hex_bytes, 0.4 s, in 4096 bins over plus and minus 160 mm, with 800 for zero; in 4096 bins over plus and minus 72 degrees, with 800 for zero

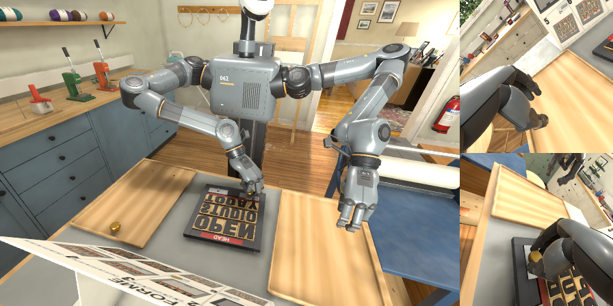R 79 490 515, 0 100 1, 68 1 -74, 18, tips 16 30 123, 25 64 125, 6 65 124, -14 43 56. L 305 425 358, 0 100 0, 31 0 95, 39, tips 16 -18 124, 26 -74 125, 6 -75 125, -13 -40 66. Base. Camera 538, 1 55 84, 100 -2 0

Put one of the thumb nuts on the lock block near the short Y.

80B8198007FB7FFD7BF5D80080080080080080080080080080080080080080080080080080097B800800800800800800800800800800800800800800800
